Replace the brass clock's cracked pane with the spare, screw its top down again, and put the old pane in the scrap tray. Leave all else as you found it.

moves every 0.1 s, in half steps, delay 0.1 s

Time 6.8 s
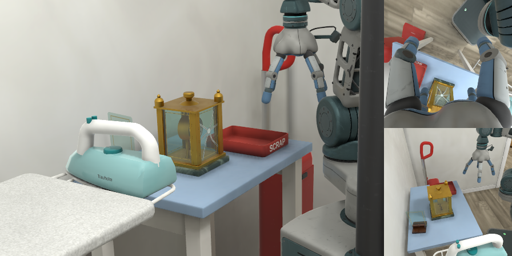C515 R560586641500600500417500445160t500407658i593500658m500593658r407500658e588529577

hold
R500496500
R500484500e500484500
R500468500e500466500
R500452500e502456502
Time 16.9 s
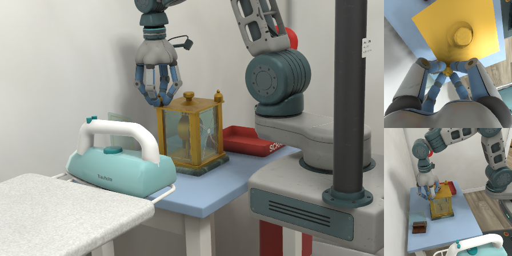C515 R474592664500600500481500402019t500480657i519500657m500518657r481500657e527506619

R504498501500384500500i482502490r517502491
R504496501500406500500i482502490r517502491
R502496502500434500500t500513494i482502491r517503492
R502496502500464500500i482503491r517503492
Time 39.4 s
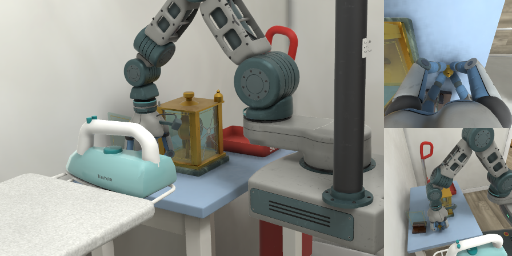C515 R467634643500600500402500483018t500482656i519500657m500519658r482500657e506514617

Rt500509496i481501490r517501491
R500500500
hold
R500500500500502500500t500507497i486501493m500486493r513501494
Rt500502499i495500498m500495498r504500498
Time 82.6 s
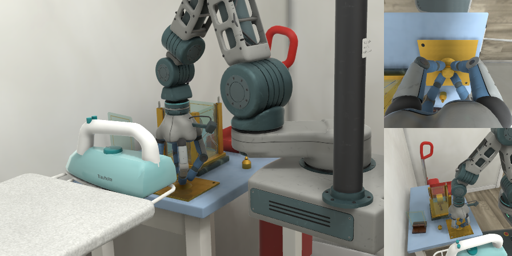C515 R487631623500600500401500483023t500478657i521500657m500520657r479500657e514506593

hold
R500498500
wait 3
R500502500t500512495i483500492m500481490r516500492
Rt500502499i497500499m500497499r503500499
R500504500t500498500i502500500m500502500r498500500
Rt500496500i504500500m500504500r496500500
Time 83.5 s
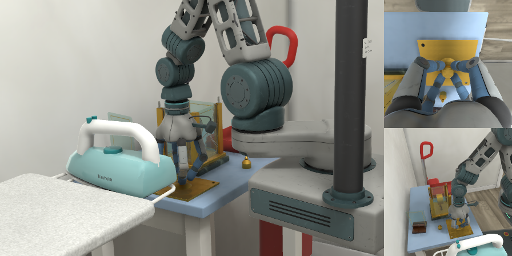C515 R487631624500600500401499483025t500477657i522500657m500521657r478500657e514506593

Rt500492500i508500500m500509500r492500500
Rt500490500i510500500m500511500r490500500
Rt500494500i507500500m500508500r493500500
hold
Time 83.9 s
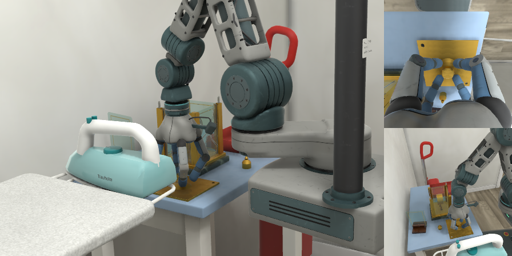C515 R487632623500600500401500483043t500468657i531500657m500531657r469500657e514507594

Rm500501500
hold
R502498500
hold
R500492502
R500476502
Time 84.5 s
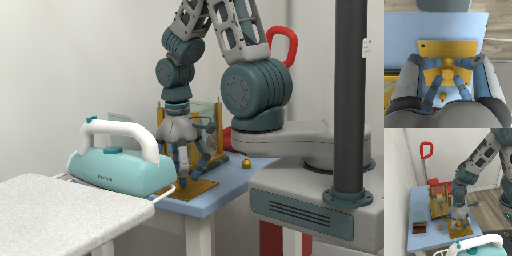C515 R487632623500600500401500483046t500467657i533500657m500533657r468500657e514507593

R500454500
R500430500
R503414506
R506402511
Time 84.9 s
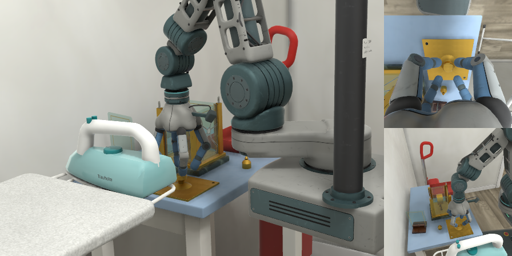C515 R487622624499600500401499483046t500467657i533500657m500533657r467500657e520504587

R509398521
R516400534
R522410547
R530424562
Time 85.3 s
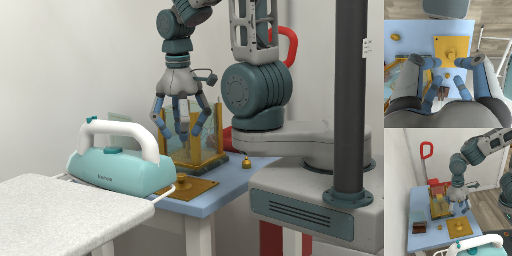C515 R489601628499600500401499483046t500467657i533500657m500533657r467500657e530502578

R536440575
R543460588
R544478596
R546494598
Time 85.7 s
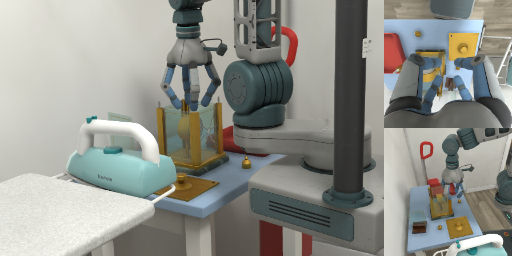C515 R497588643499600500401500483046t500467657i533500657m500533657r467500657e532502583

R540502583e491502558
R524504551
R509502519
hold
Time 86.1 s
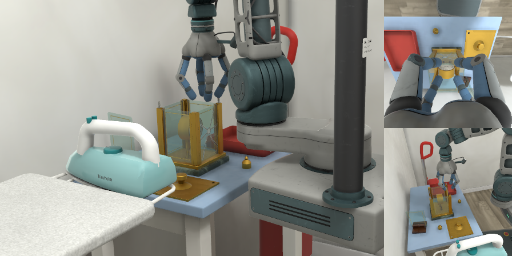C515 R505588659500600499401500483046t500467657i533500657m500533657r467500657e531502595

R500500502
hold
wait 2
R500508500t500504500i496500500m500495500r504500500
R500516500
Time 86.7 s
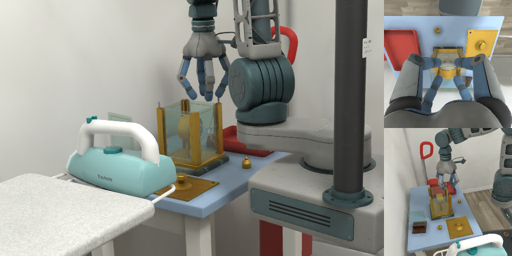C515 R505588660500600500401500483046t500467657i533500657m500533657r467500657e531502595

R500520498m500495500
R500520498t500504500i496500500m500495500r504500500
R500520500m500495500
R502520502t500504500i496500500m500495500r504500500
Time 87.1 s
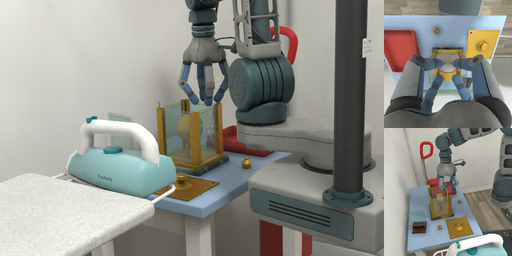C515 R505591660500600500401500483036t500472657i529500657m500527657r472500657e531502596

R502520500t500504500i496500500m500495500r504500500
R500520500i496500500m500495500r504500500
R500520500t500504500i496500500m500495500r504500500
R500520500t500504500i496500500m500495500r504500500
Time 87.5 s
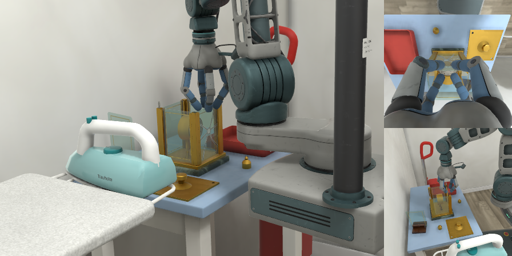C515 R505596660500600500401500483025t500477657i524500657m500521657r476500657e530503598

R500518500t500504501i496500501m500495500r504500501
R500516500t500504500i496500500m500495500r504500500
Rt500504500i496500500m500495500r504500500
Rt500505500i495500500m500495500r505500500
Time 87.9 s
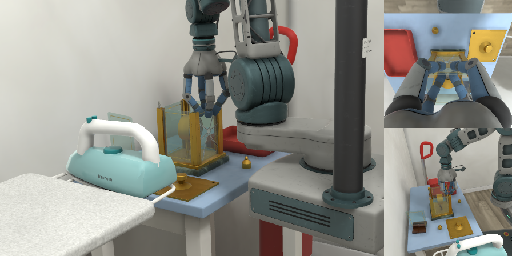C515 R505600660500600500401500483015t500481658i519500658m500515658r481500658e529503599

Rt500504500i495500500m500499500r505500500
Rt500499500i495500500m500500499r505500500
Rt500499500i500500499r505500500
Rt500504498i495500498m500493497r504500498
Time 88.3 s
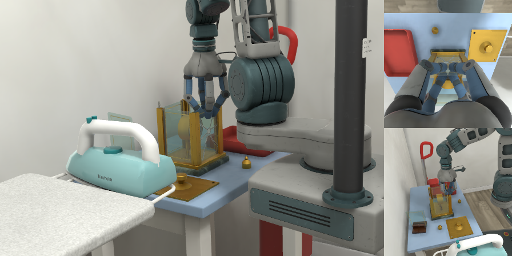C515 R505600660500600500401500483011t500484658i515500658m500514658r486500658e529503600

Rt500509496i488500494m500486494r511500494
Rt500510496i486500493m500485493r512500493
R500500500r512500493
hold
Rt500508496m500486492r512500493
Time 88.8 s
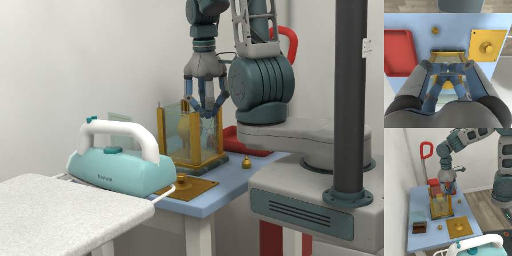C515 R505600660500600500401500483006t500487657i514500657m500512657r488500657e529503600

Ri487500493m500485492
hold
Rt500509495i486500492r513500492e507498505
Rm500484491e518498509
Re527498514
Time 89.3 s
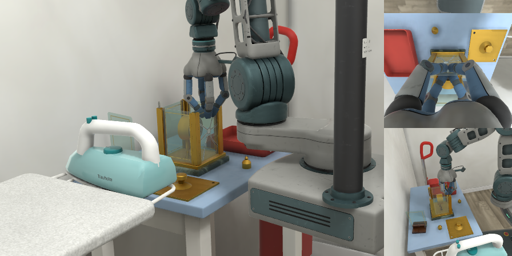C515 R505600660500600500401500483006t500487657i513500657m500512657r488500657e530503600

Ri485500492m500483491r514500492e529498516
Rt500509495e529496518
Ri485500491m500483490e529498520
Re531500519
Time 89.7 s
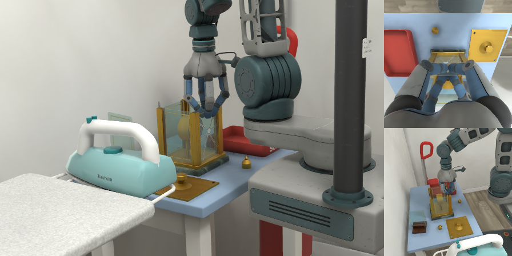C515 R505600660500600500401500483005t500487657i513500657m500512657r488500657e536502603

Rt500510495i484500491m499482489r515500491e532500521
Re532500523
Rm499481489e530500523
Ri483500491m499481489e530500523
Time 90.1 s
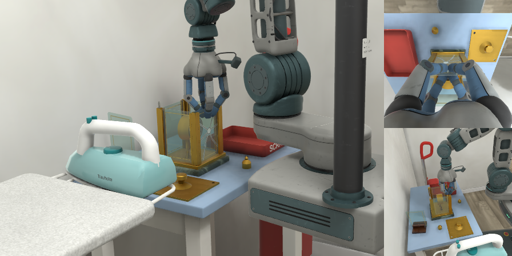C515 R505600660500600500401500483005t500487657i513500657m500511657r488500657e542502607

Re530500523
Re528500526
Re526500526
Re526502524
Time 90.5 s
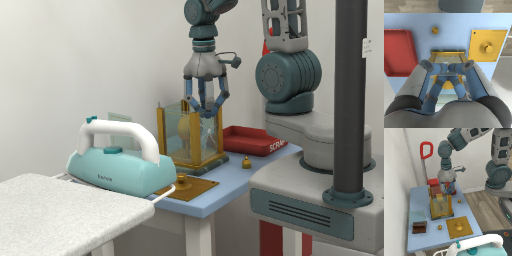C515 R505600660500600500401500483005t500487657i513500657m500511657r488500657e548502612

Re524502524
Re524502522
R502492500
R502478500500500500500
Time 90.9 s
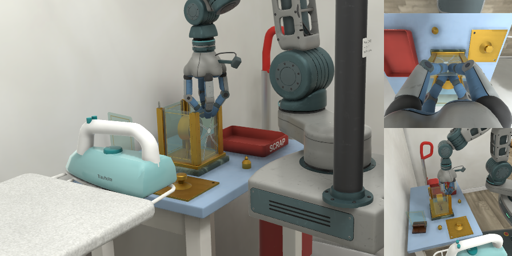C515 R505600660500600500401500483005t500487657i513500657m500511657r488500657e553502617

R500456500m499481488
R500436500m499481488
R500418500m499481488
R500402500i483501490m499481489r514501492e522498488
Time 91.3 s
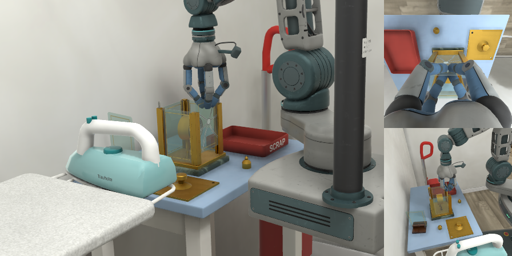C515 R505592660500600500401500483005t500487657i513500657m500511657r488500657e557502615

R500392500m499481489
R502390500m499481488
R500404502498500498500m499480488
R503426506497500496500i483501490m498480488r514501492e497502519
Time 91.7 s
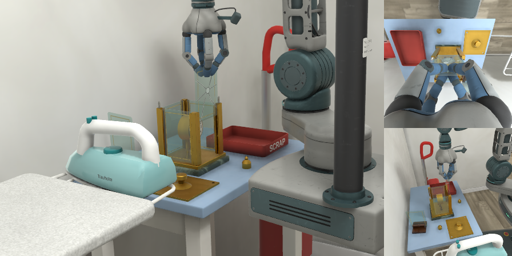C515 R505570660500600500401500483005t500487657i513500657m500511657r488500657e560502613

R513456516495500493500i483501490m498480488r514501492e509506545
R529482530494500491500i483501490m498480488r514501492e510508551
R544512548492500489500i483501490m498480488r514501492e504510548
R554538560490500485500i483501490m498480488r514501492e501516559
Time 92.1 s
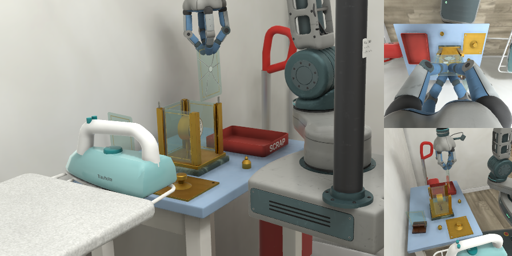C515 R509559663504600497401503483005t500487657i513500657m500511657r488500657e561503619

R561554565489500484500i483501490m498480488r514501492e502526573
R566562568489500484500i483501490m498480488r514501492e503538579
R563566565490500485500i483501490m498480488r514501492e506546576
R559566561490500487500i483501490m498480488r514501493e511554571
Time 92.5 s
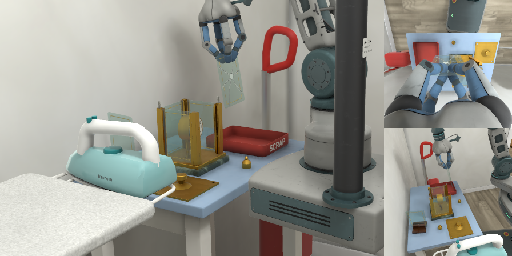C515 R522569676515598490402513483005t500487657i513500657m500511657r488500657e562508634

R558566559495500493500i483501490m498480488r514501493e520558564
R560568559i483501490m498480488r514501493
R560570559i483501490m498480488r514501492
R558570558i483501490m498480488r514501492
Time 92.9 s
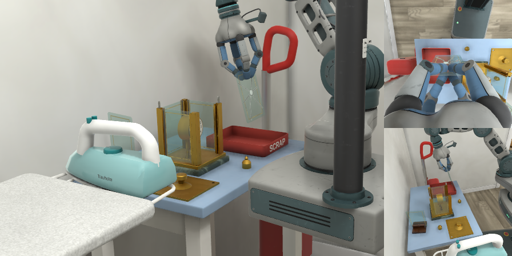C515 R534583688521597485403518482005t500487657i513500657m500511657r488500657e566520648

R546554545i483501490m498480488r514501492
R526532526i483501490m498480488
R510512511i483501490m498480488r513501493
R503504504t499510495i483501490m498480488r513501493
